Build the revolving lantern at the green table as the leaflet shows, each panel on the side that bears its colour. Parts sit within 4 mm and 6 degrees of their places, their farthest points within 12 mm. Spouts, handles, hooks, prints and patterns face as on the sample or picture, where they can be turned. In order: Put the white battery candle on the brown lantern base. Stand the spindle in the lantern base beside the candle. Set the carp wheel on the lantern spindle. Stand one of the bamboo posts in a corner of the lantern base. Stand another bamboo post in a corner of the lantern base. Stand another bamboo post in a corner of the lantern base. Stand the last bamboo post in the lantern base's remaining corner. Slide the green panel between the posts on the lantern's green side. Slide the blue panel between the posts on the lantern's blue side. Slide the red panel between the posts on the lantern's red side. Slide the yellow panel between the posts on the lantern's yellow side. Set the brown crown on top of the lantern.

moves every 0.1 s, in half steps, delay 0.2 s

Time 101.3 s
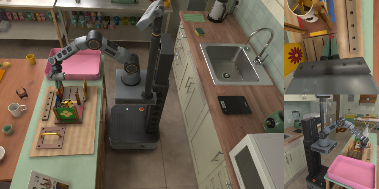C551 R374795502508580440401502490003e441711536

hold
R500482500
R500460500
R500440500
R503426499
R511414498
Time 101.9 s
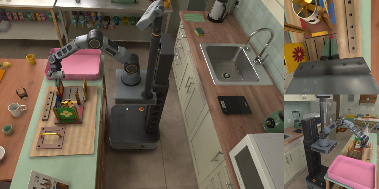C551 R374789502508580440401502490003e443709536

R525406497
R548418486
R568436472499500502500
R573446455
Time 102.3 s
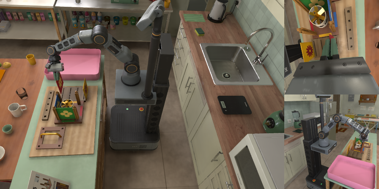C551 R378770501507580440400502490003e450701536

R568446444499498502500
R561448435
R557448429500500500500
R553448426
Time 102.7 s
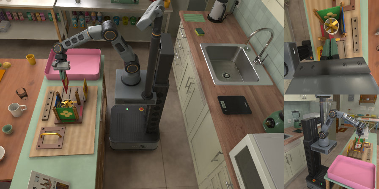C551 R395756489506580440401500490003e470688534

R552448425
R548452424
R545460425
R534494444
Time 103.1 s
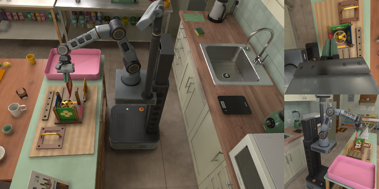C551 R407745473506580441401500490003e480685531

R518526468
R507534488
R501522496
hold
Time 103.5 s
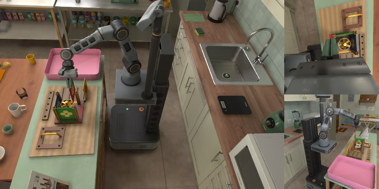C551 R412748464506580440401500490003e481685529

R499502502
hold
hold
hold
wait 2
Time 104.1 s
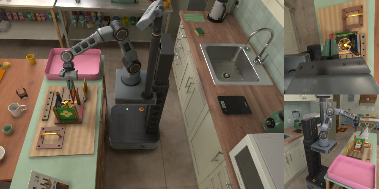C551 R412749464506580440401500490003e481685529

R500502500500500500509
R500506500
R500514500
R500520500
R500522500
R500522500500500500509
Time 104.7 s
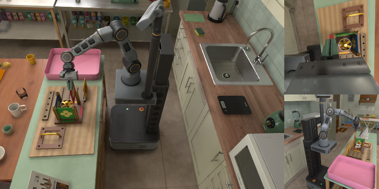C551 R412752464506580440401500490003e480685529

R500522500
R499520502500500500509
R499512502
hold
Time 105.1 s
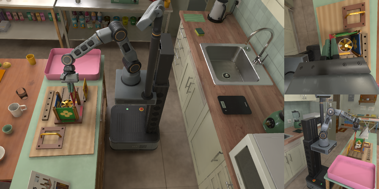C551 R412757464506580440401500490003e479686528

hold
R500520500
R500542500
R500562500
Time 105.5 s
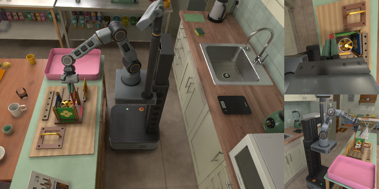C551 R412759464506580440401500490003e478686528

R500572500
R500578500
R500578500
R500572500
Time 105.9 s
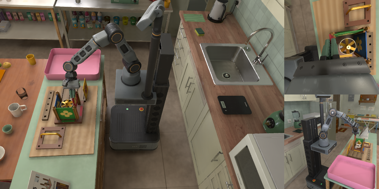C551 R412774464506580440401500490003e472689525

R500562500
R500546500
R501530503
R501514503
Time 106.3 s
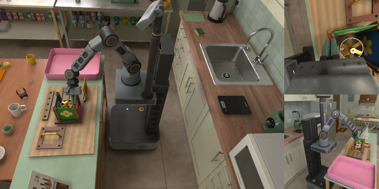C551 R412788464506580440401500490003e465693522

hold
R500502500502500501509
hold
hold
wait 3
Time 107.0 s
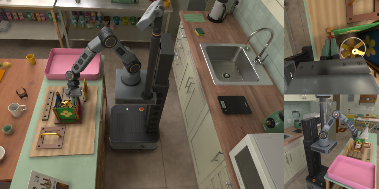C551 R412789464506580440401500490004e465693521

R500502500500500500514
hold
hold
hold
hold
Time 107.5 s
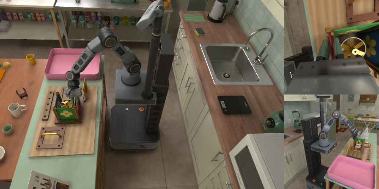C551 R412790464506580440401500490018e465693521

hold
R500482500
R500462500500500500510
R500440504
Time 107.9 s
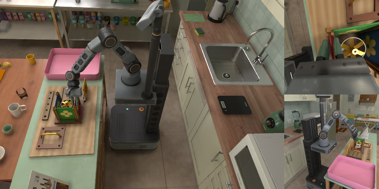C551 R412788464506580440401500490018e465693522

R501430513501500498500
R506442541
R509464572499502497500
R513488590
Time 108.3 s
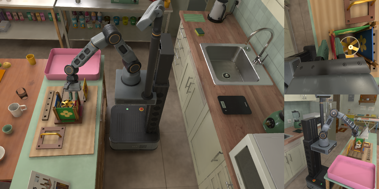C551 R413775468506580440400500490028e473688526

R513506595501502496500
R513516595501502496500
R515520597501502498500
R514526593501502498500
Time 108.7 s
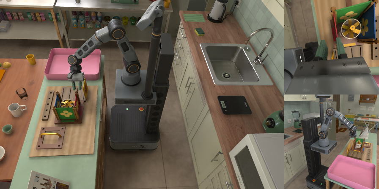C551 R415775489507580440400502492028e478685534

R512534581501502496500
R507544554
R505548527
R501538509
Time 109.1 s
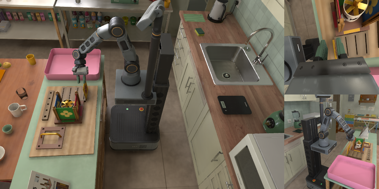C551 R418780505507580440400504494028e478685538

R499522502
R500510500
hold
hold
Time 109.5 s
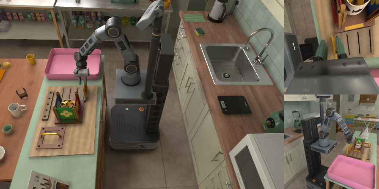C551 R418787507507580440400504494028e472687539

hold
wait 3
R500516500498500499500
R500532500499500497486
R500536500
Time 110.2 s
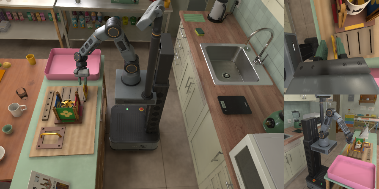C551 R418789507507579440400504493028e471688539

R500532500
R500520500
hold
hold
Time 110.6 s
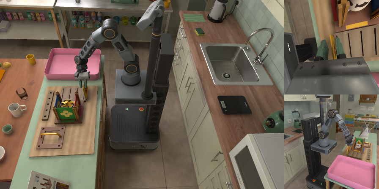C551 R418795507508579440400505493014e466690538

R502498501500500500486
hold
R500500500
hold
